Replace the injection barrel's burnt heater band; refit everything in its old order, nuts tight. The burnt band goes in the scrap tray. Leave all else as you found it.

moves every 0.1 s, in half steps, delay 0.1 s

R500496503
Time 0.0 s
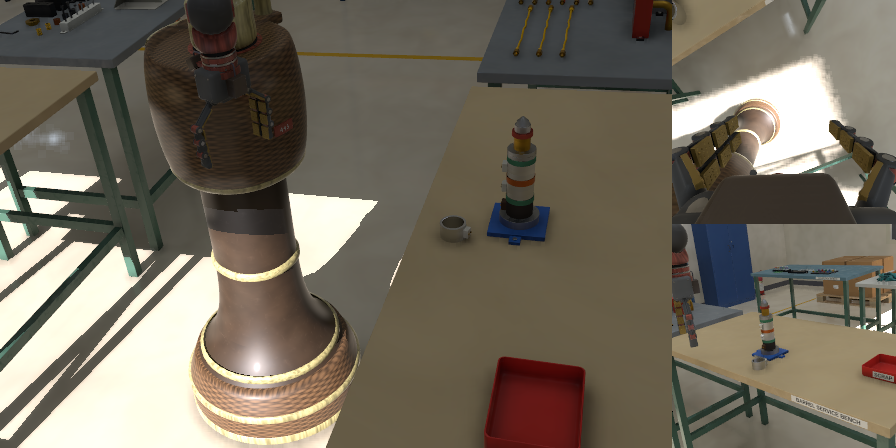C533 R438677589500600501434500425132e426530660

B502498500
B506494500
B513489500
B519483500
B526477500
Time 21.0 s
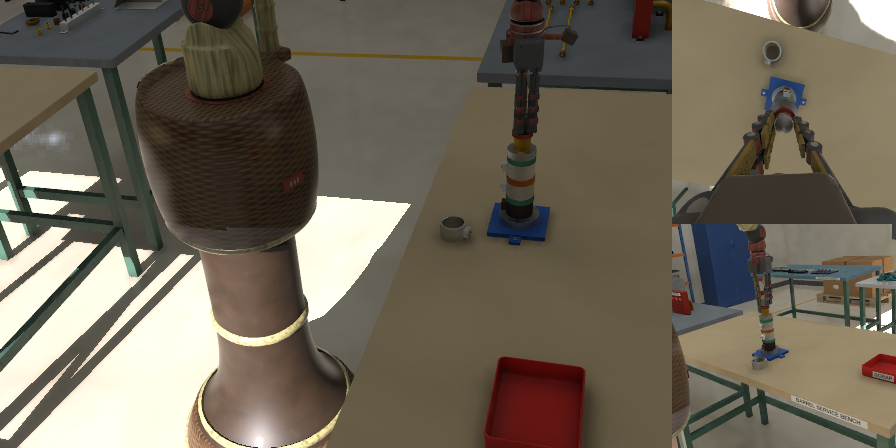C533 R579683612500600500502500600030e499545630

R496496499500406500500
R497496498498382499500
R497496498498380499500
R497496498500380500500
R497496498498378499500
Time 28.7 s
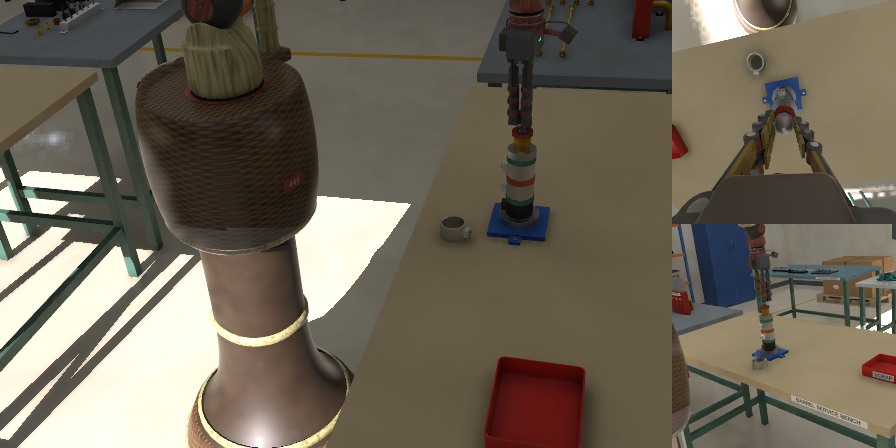C533 R578679611500600500544500590030e497543631

R500498477500528500500
R501502453500560500500
R506510431500590500500
R508520422500606500500
R508534425500614500500
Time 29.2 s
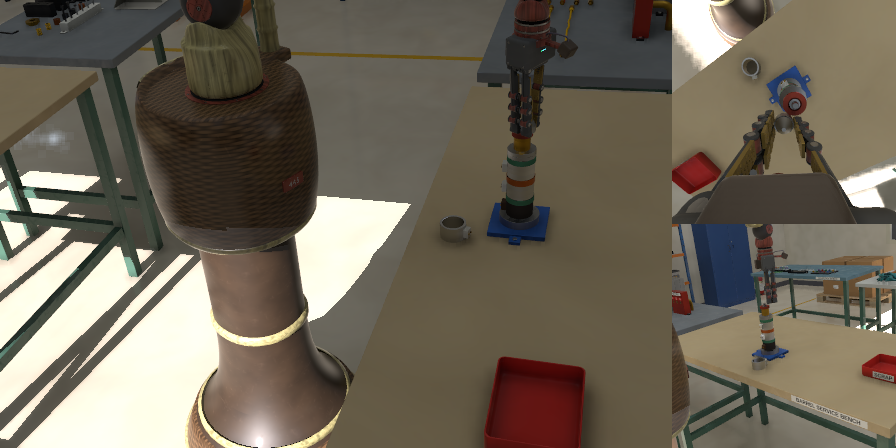C533 R579681601499600500579500561030e499545627

R506544431498616499500
R505556438498618499500
R506564444498618499500
R504574447498618499500
R504578450498618499500
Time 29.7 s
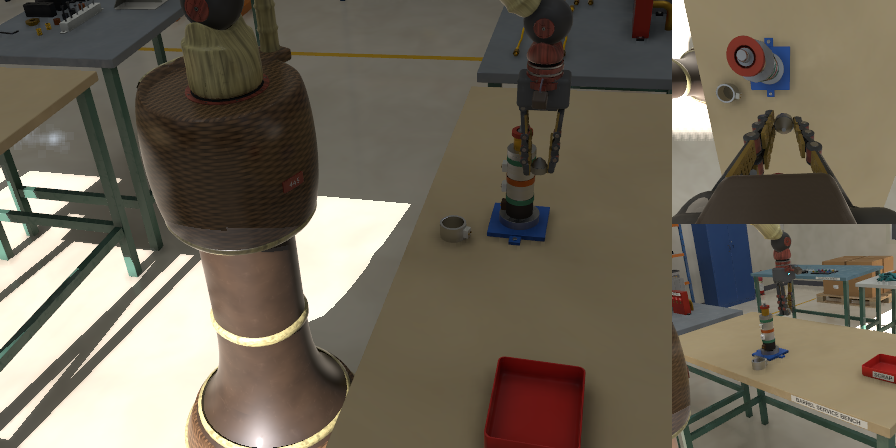C533 R582695585499600501593501464030e506556616

R504578450498618499500
R504578450498616499500
R504580450498616499500
R504584450500616497500
R504590452500612497500
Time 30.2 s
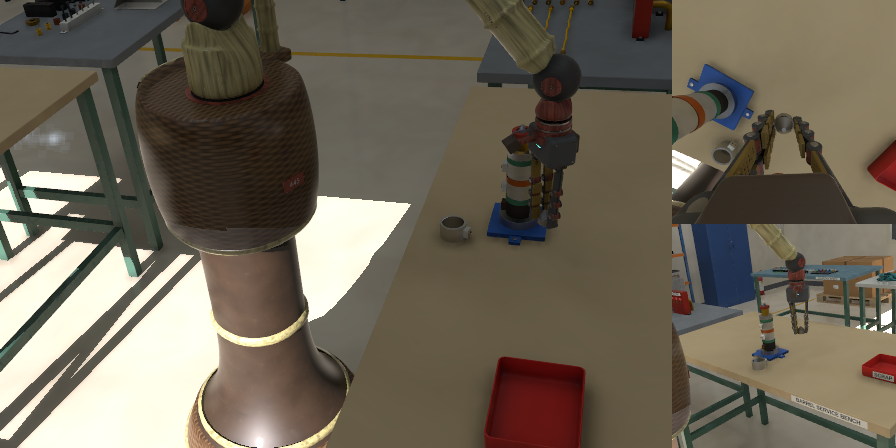C533 R584717572499600500518501402030e513573607

R503594457498602499500
R501584470498574499500
R500566484498544499500
R497540495
R496522499498506499522
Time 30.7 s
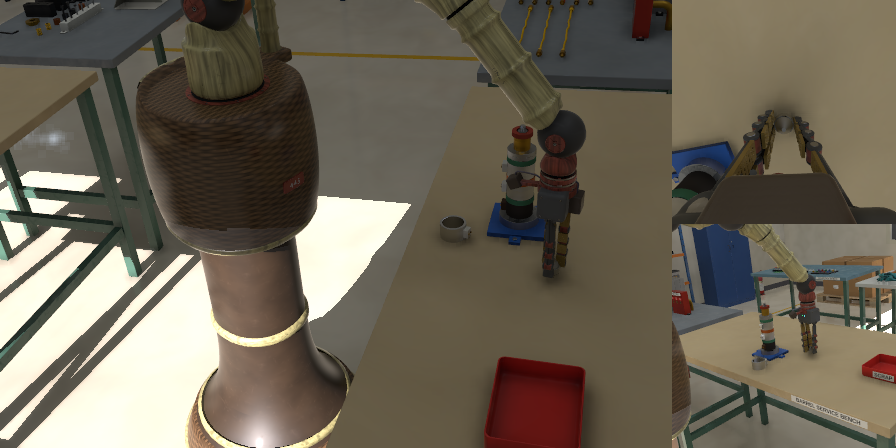C533 R585738564499600500454500411030e518593600

hold
R497500500
hold
hold
hold
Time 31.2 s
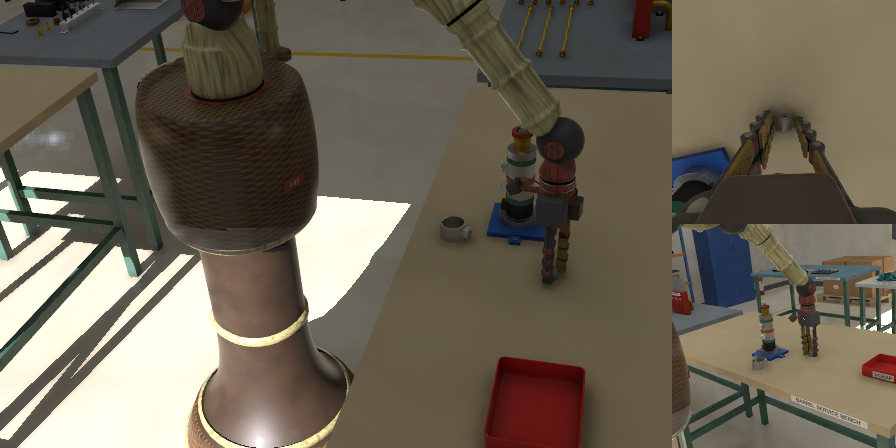C533 R585740564500600500453500412039e518596599

hold
hold
hold
hold
R493472505501520498500
R489446514501542498526
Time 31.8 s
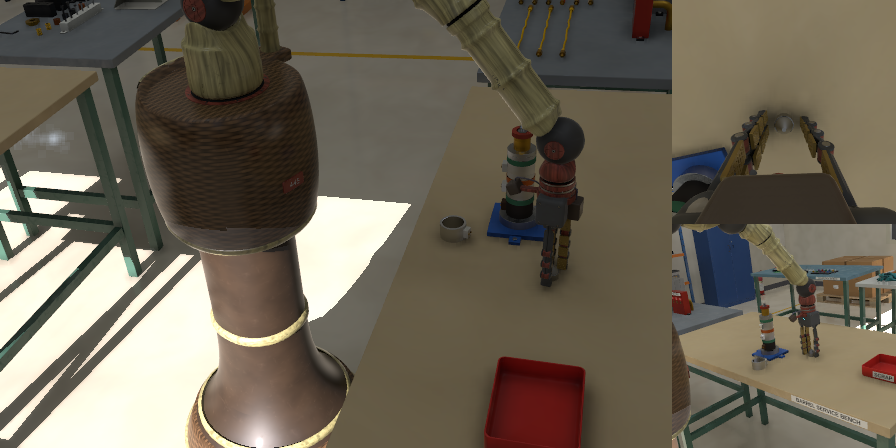C533 R585740564500600500452500412052e518596599

R482422532500564500500
R472418555500578500500
R467418568500584500500
R464426576502584501500
R462432577502582501500
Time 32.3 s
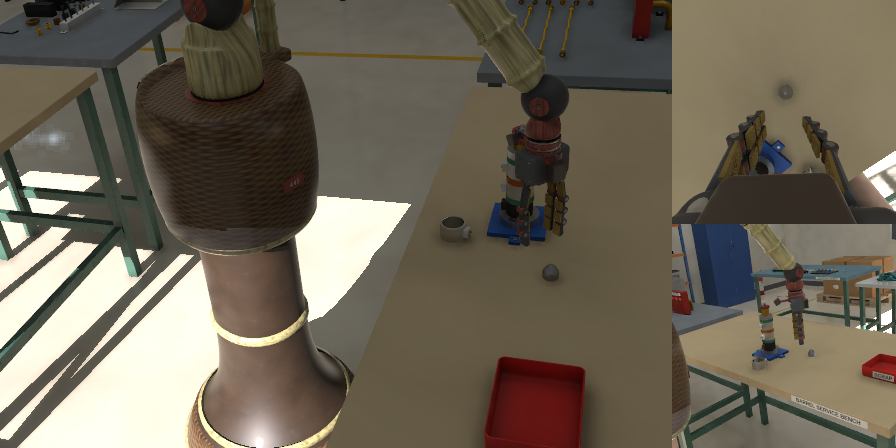C533 R579722575501600499410500456064e514577606

R464434578502580501500
R469428578502582501500
R475424577502584501500
R489418573503584500500
R498414567503584500500
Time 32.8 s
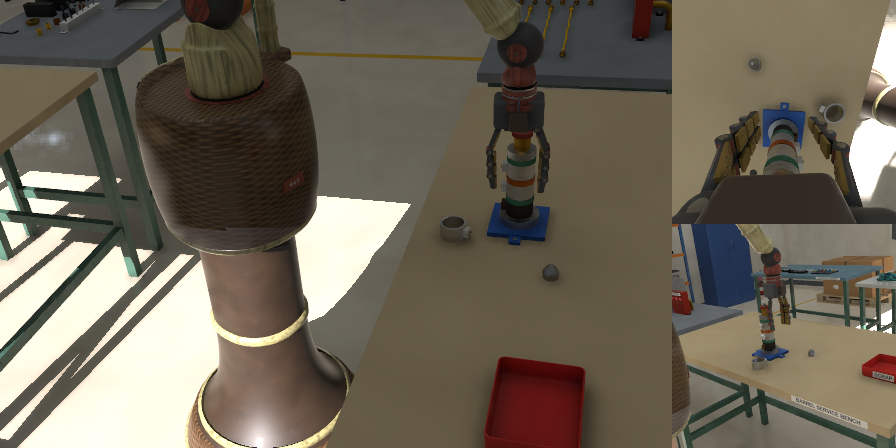C533 R572705595500600499404501527078e506558618

R511412560502586501500
R521418554502590501500
R524448547502596501500
R519486538503598500500
R511526524503590500500
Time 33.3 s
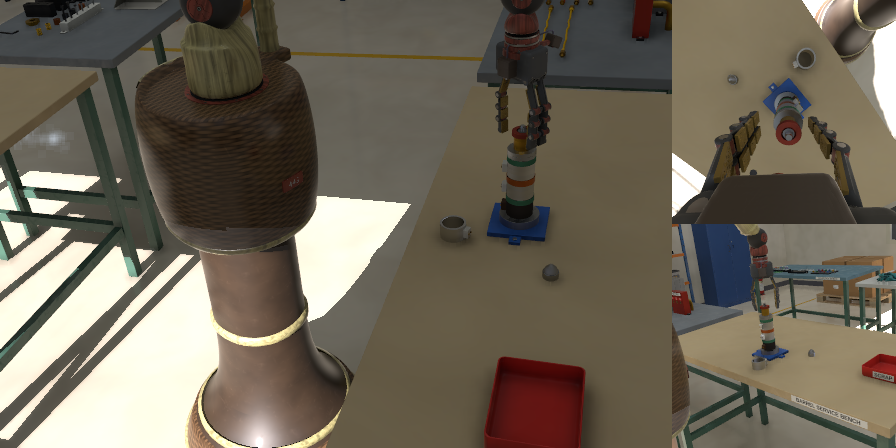C533 R576688609500600499452501588078e500547629

R506546512503574500500
R499544504500550500500
R497528500500530500500
R496508502
R494500501
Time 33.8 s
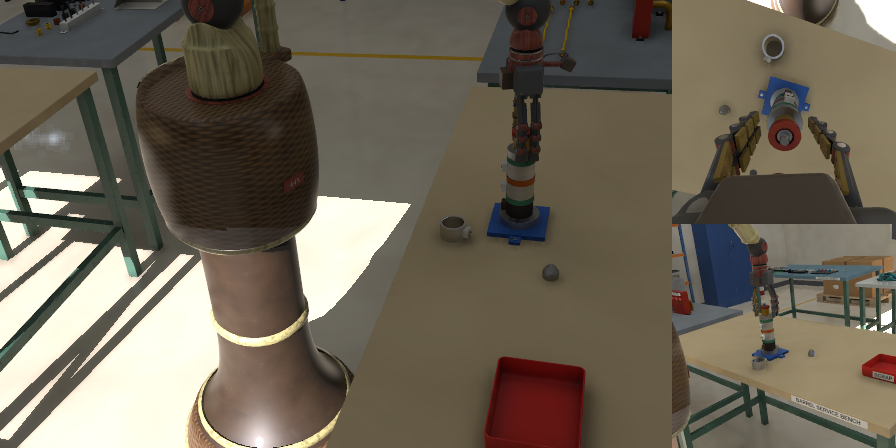C533 R578697611499600500499500600078e505552629

hold
hold
hold
hold
R497498500501500498488
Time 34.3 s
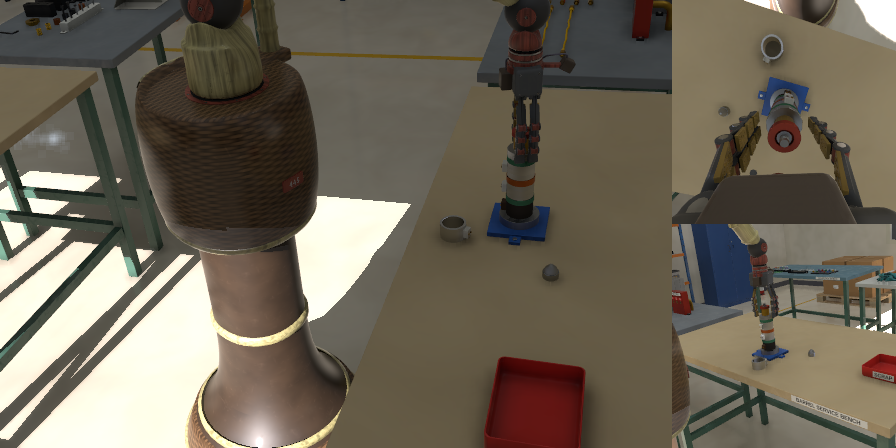C533 R578697611499600500499500600078e505553629

R499500502501500498468
R497500500
hold
hold
hold
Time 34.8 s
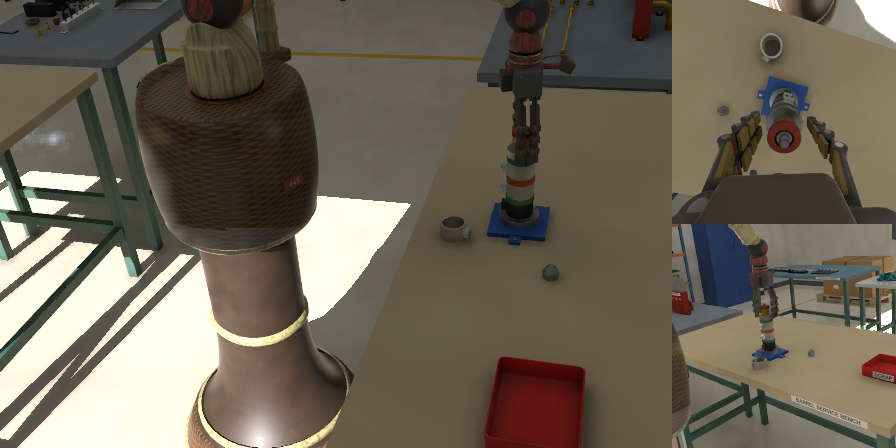C533 R578698611500600501499499600071e505553629

hold
hold
hold
hold
hold
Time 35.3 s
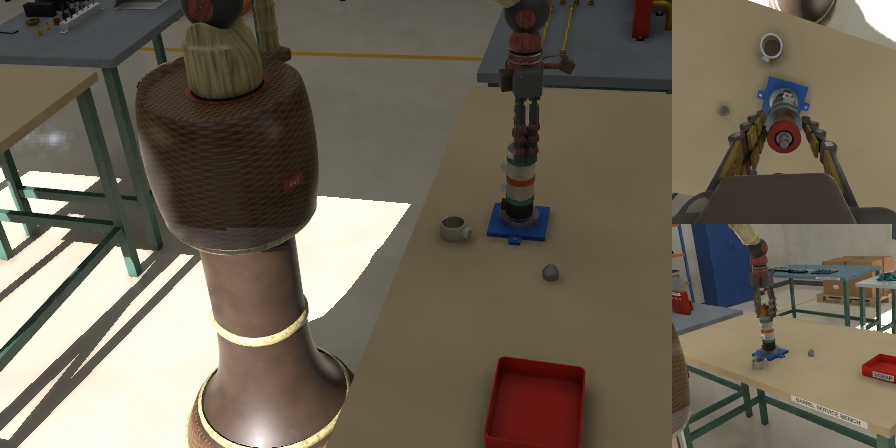C533 R578698611500600501499499600057e505553629

R497496500498492499500
R497496500498454499500
R497496500498410499500
R497496500498384499500
R497496500498380499500
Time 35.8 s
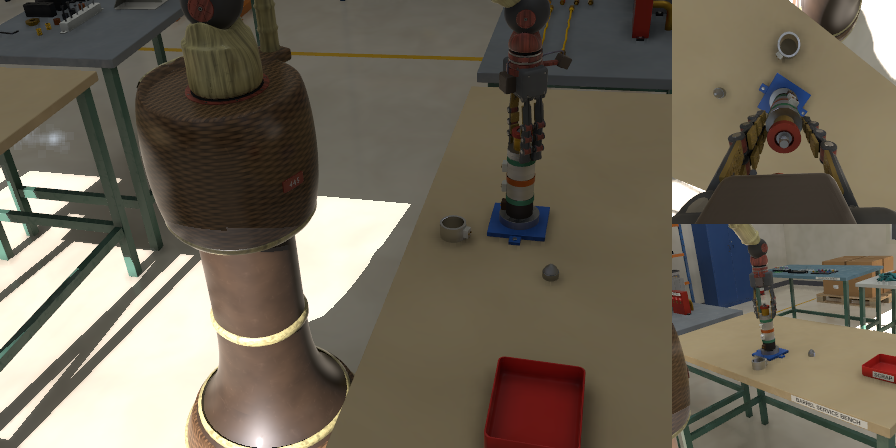C533 R578697611500600501460499592057e505553629

R497496500498382499500
R497496500498382499500
R497496500498382499500
R497496500500380500500
R497496500500380500500
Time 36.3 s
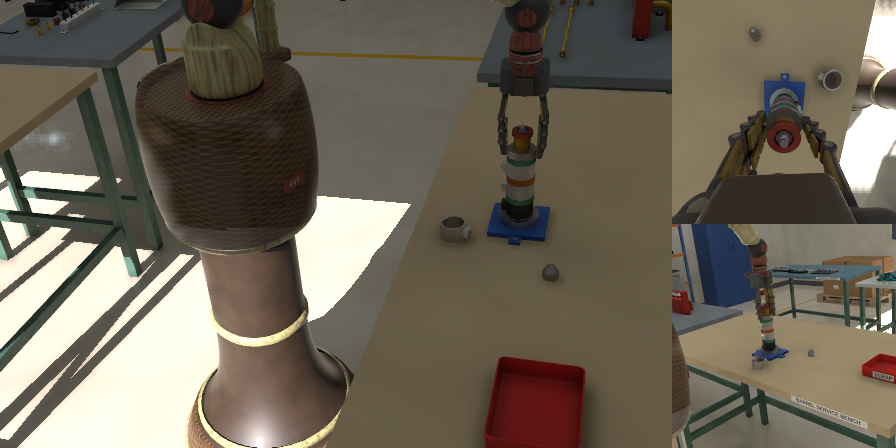C533 R578697612500600500401500512057e506553629

R497496500500382500500
R497496500500382500500
R498496499500382500500
R498496499500382500500
R498496499500382500500
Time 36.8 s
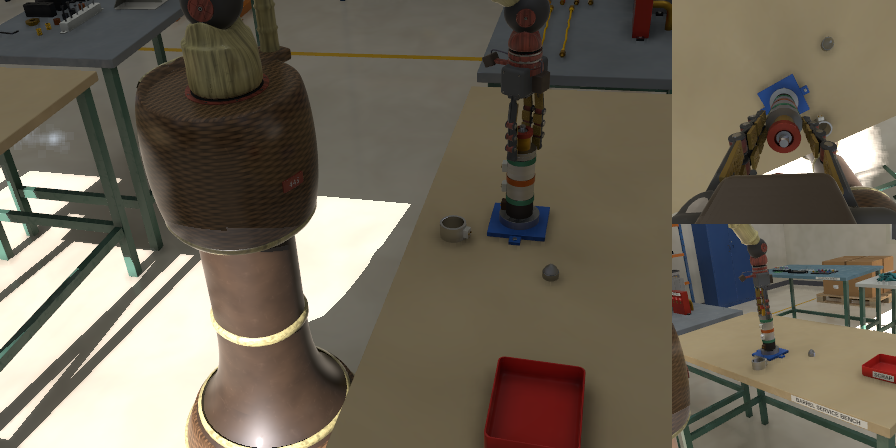C533 R578697612500600500440500420057e505553629

R497496500500380500500
R497496500500380500500
R497496500500382500500
R497496500500382500500
R497496500500382500500
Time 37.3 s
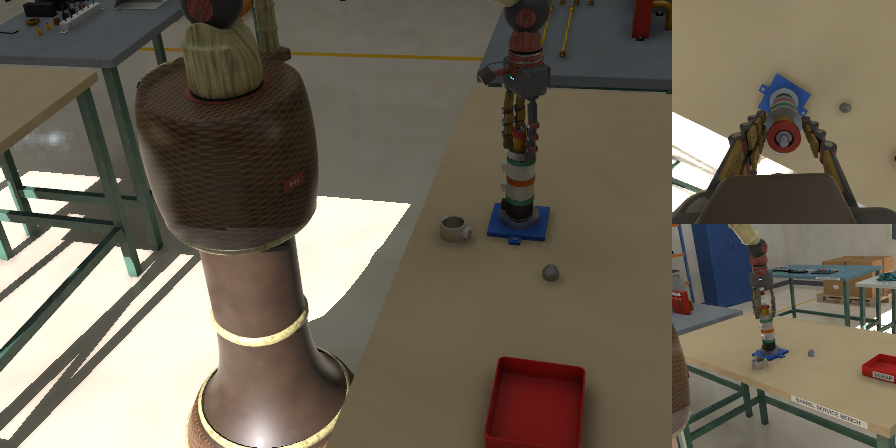C533 R578697612500600500538500408057e505553629

R497496500500380500500
R497496500500380500500
R497496500500382500500
R497496500500382500500
R497496500498382499500
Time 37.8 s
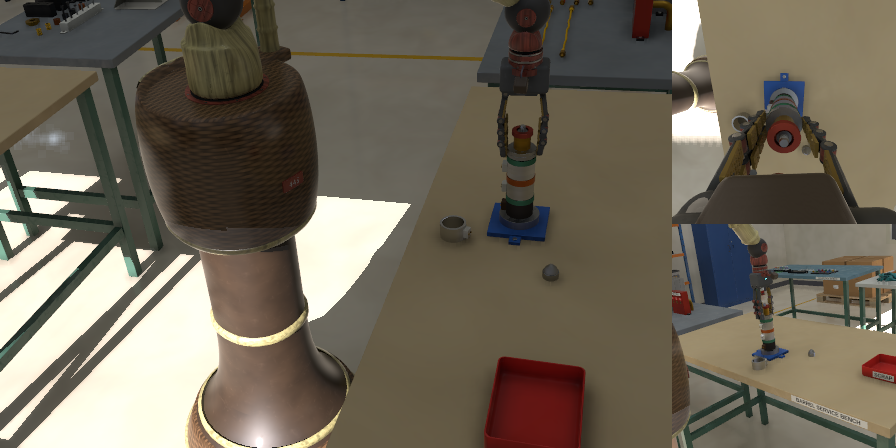C533 R578697612500600500599500486057e505553629

R497496500498380499500
R497496500500382500500
R497496500500382500500
R497496500500388500510
R497496500498424499500
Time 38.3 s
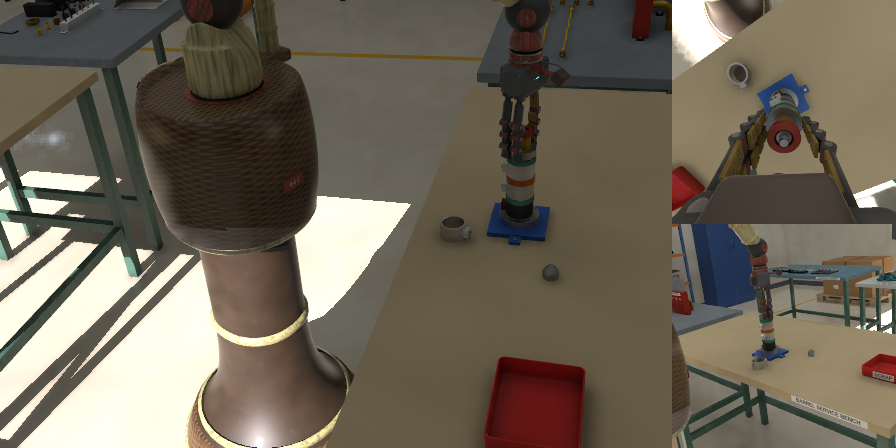C533 R578697612500600500562500578057e505553629

R497496500500474500500
R497496500500540500500
R497496498500590500500
R496496499498614499500
R496496499500618500500
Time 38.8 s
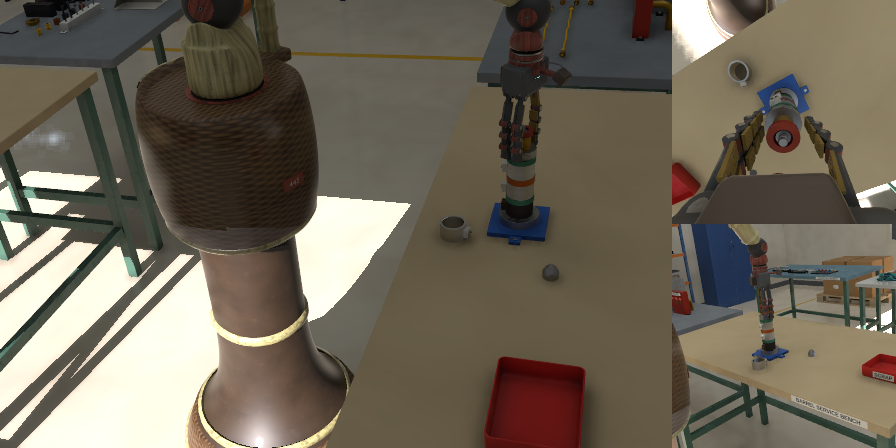C533 R579697611500600500575500567067e505553629

R496496499501620498500
R496496499501620498500
R497498500500620500500
R497496500500620500500
R497496500500620500500
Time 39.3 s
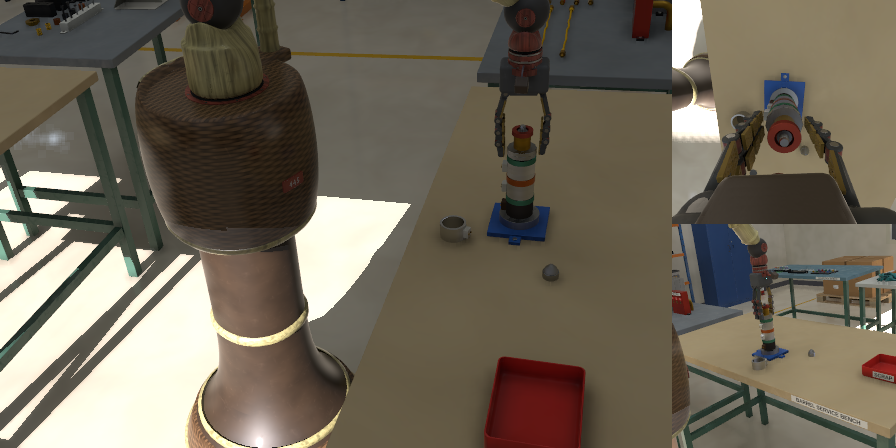C533 R578697611500600500595500469067e505553629

R497496500500618500500
R497496500500618500500
R497496500500620500500
R496496499500620500500
R496496499501620498500
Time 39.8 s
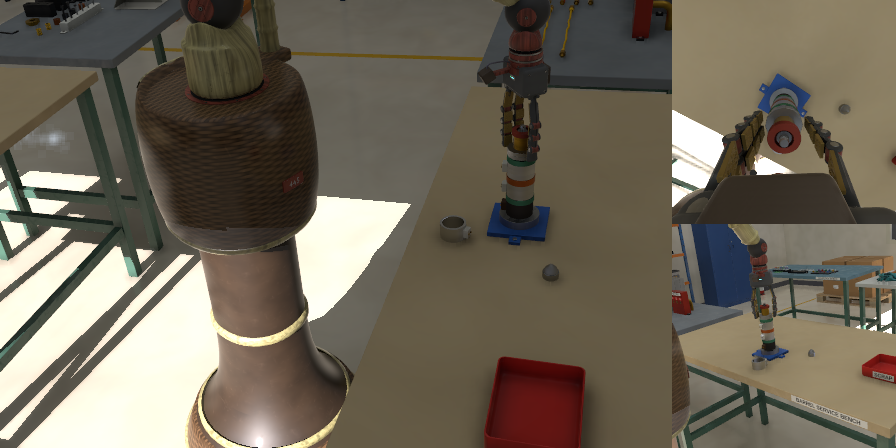C533 R578697612500600500520500402067e505553629

R496496499501620498500
R496496499500618500500
R497496500500618500500
R499496502500620500500
R497496500501620498500
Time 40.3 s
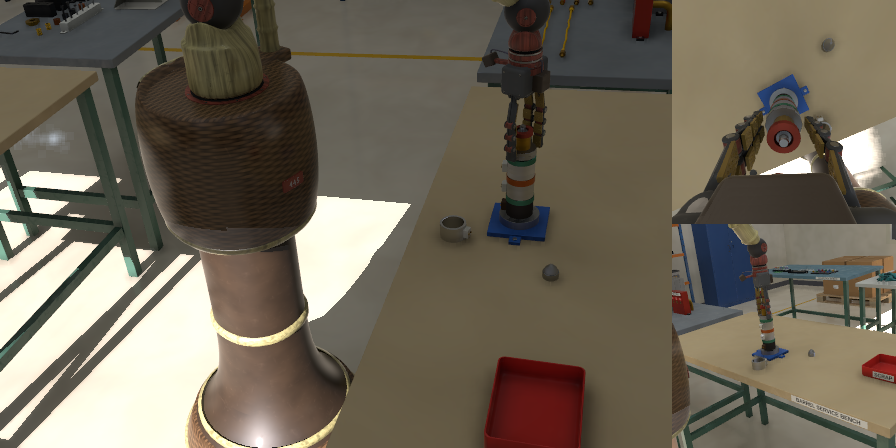C533 R578697611500600500426500433067e505553629

R496496499501620498500
R496496499500618500500
R497496500500618500500
R497496500500620500500
R497496500501620498500
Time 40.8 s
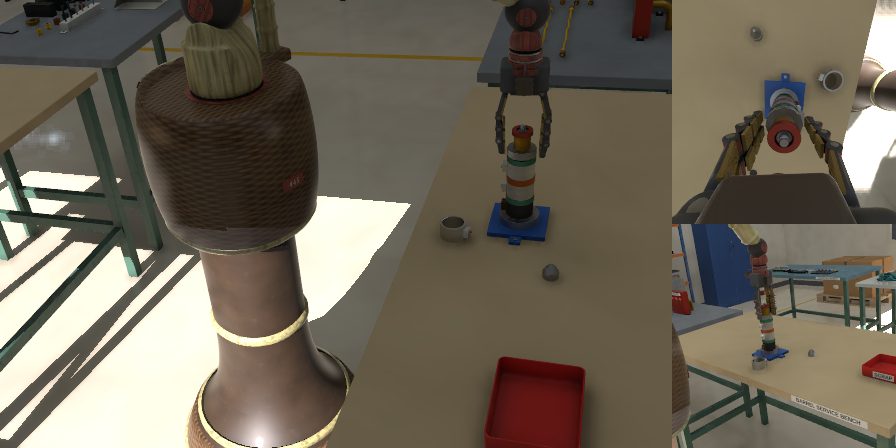C533 R578697611500600500405500531067e505553629

R497496500501620498500
R496496499500618500479
R496496499500618500500
R497496500500612500500
R497496500500574500500
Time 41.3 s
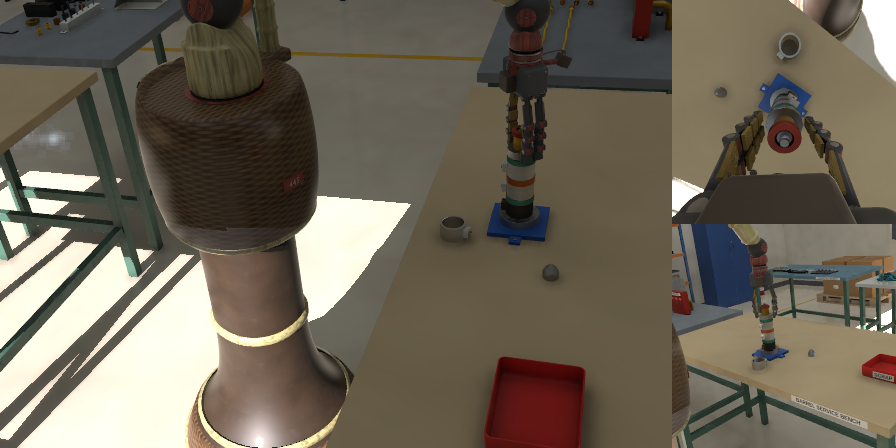C533 R578697611500600500479500598067e505553629

R497496500500530500500
hold
hold
hold
hold
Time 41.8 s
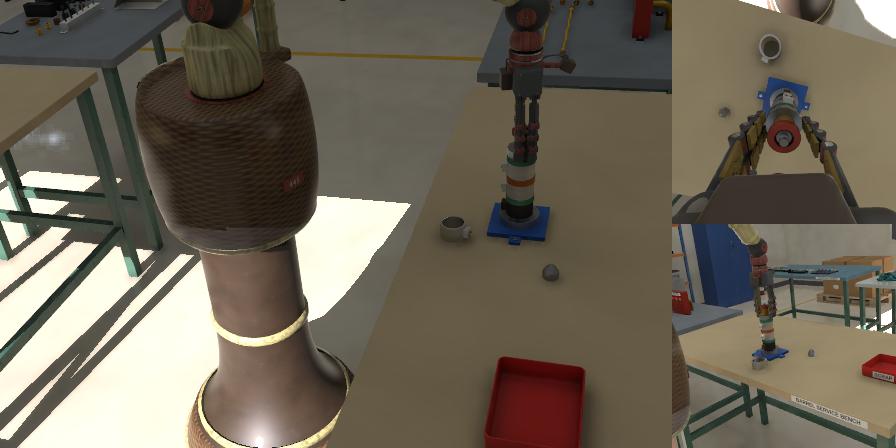C533 R578697612499600500501500600057e505553629

R497496500498454499500
R497496500498408499500
R496496499500382500500
R496496499500380500500
R496496499500380500500
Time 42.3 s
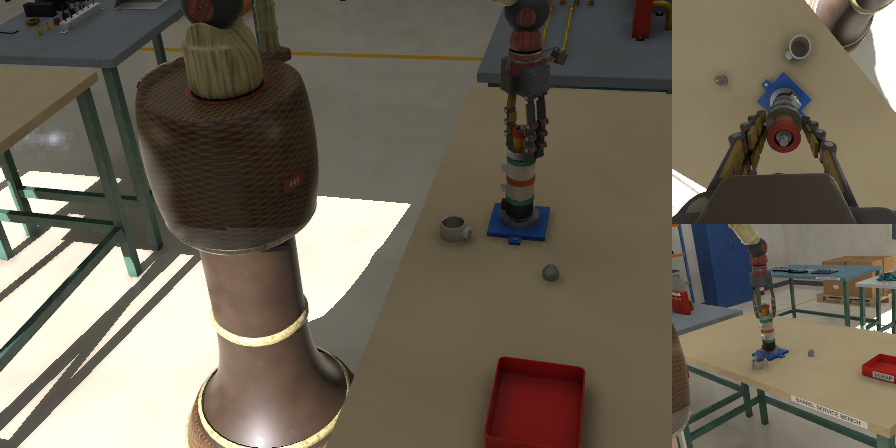C533 R578697612500600500443500582056e505553629

R496496499500382500500
R496496499500382500500
R497496498500380500500
R497496498500380500500
R497496498498380499500
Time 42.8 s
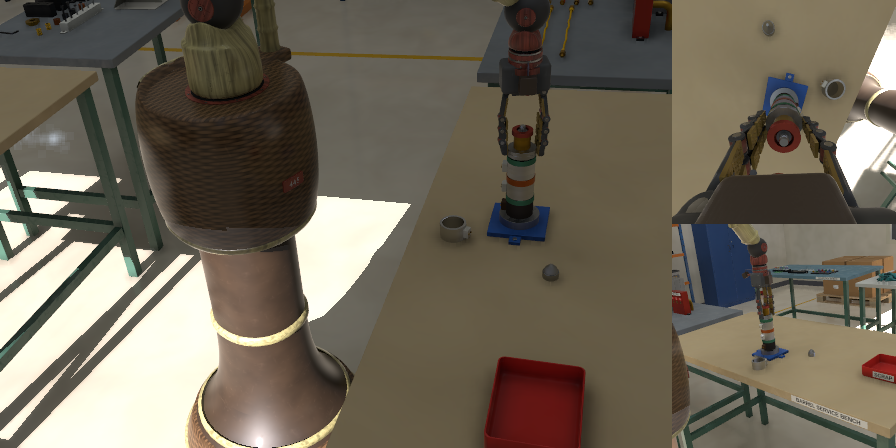C533 R578697612500600500400500492056e505553629

R498496499498382499500
R498496499498382499500
R498496499498380499500
R498496499498380499500
R498496499498380499500
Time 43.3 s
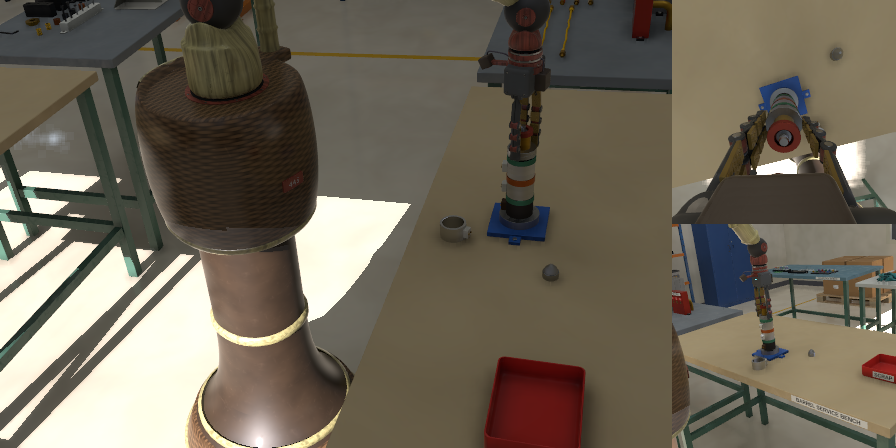C533 R578697612500600500457500410056e505553629

R498496499498382499500
R498496499498382499500
R498496499498380499500
R498496499498380499500
R498496499498380499500
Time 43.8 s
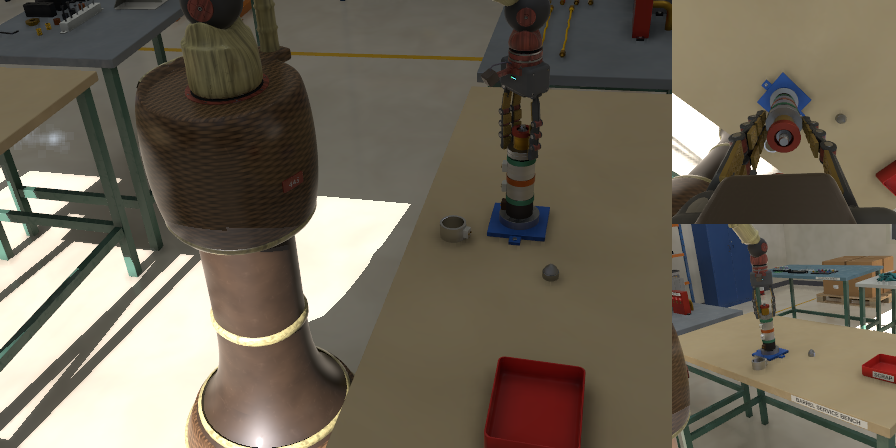C533 R578697611500600501556501417056e505553629

R497496500498382499500
R497496500498382499500
R497496500498380499500
R497496500498380499500
R497496500498380499500
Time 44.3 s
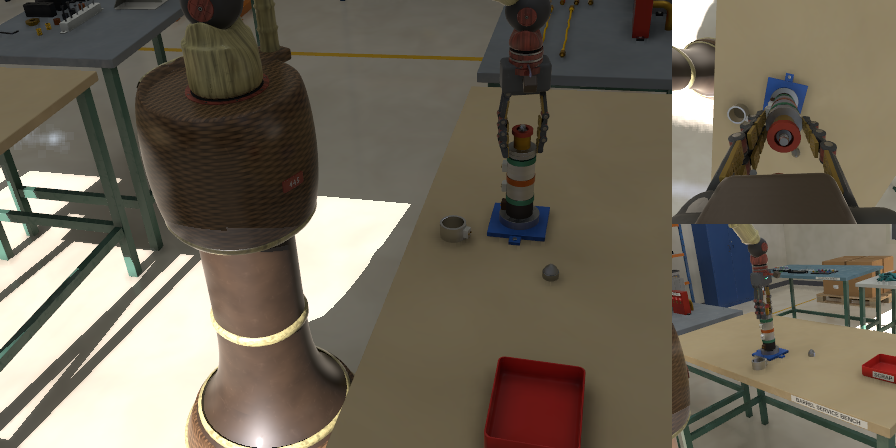C533 R578697611499600500600501507056e505553629

R497496500498382499500
R497496500498382499500
R497496500500388500510
R497496500500424500500
R496496499500474500500
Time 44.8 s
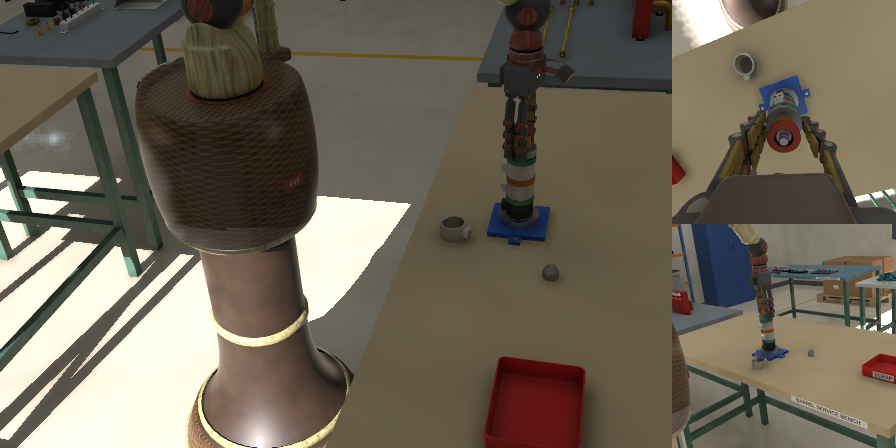C533 R578697611499600500548500588056e505553629

R496496499501538498500
R496496499501588498500
R497496500500616500500
R497496500500620500500
R497498500500620500500
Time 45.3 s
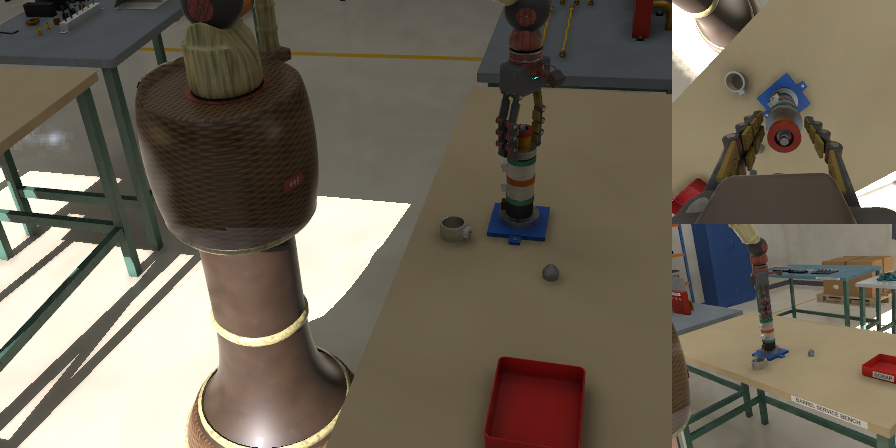C533 R578696611500600500587500550067e505553629

R496498499500620500500
R496496499500620500500
R497496500500618500500
R497496500500618500500
R497496500500620500500
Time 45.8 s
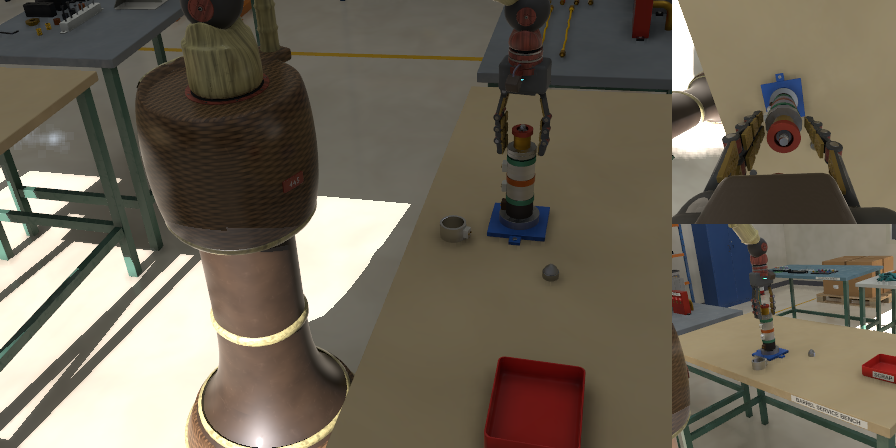C533 R578697611500600500587500450067e505553629

R497496500500620500500
R497496500500620500500
R496496499500620500500
R496496499500620500500
R496496499501618498500
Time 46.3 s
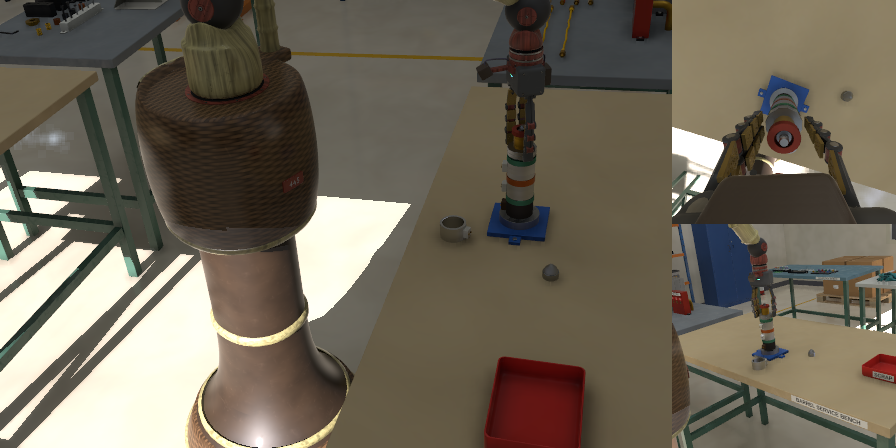C533 R578697611500600500499500400067e505553629

R497496500501618498500
R497496500500620500500
R497496500500620500500
R497496500500620500500
R496496499500618500500
